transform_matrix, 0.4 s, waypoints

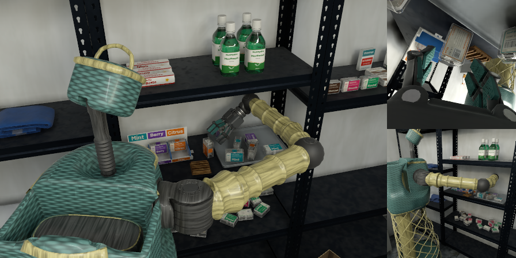R 777 -241 106, -37 70 -61, -83 -54 -12, 71. Base. Camera -702 -350 1046, 85 12 -52, 13 -99 -3
matrix: 0.412 -0.833 -0.370 0.777 -0.466 -0.541 0.700 -0.241 -0.783 -0.116 -0.611 0.106; gripper: 0.071
base: 0.000 0.000 0.000

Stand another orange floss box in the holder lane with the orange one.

matrix: 0.875 -0.480 -0.061 0.760 -0.322 -0.672 0.667 -0.243 -0.361 -0.564 -0.743 0.112; gripper: 0.057
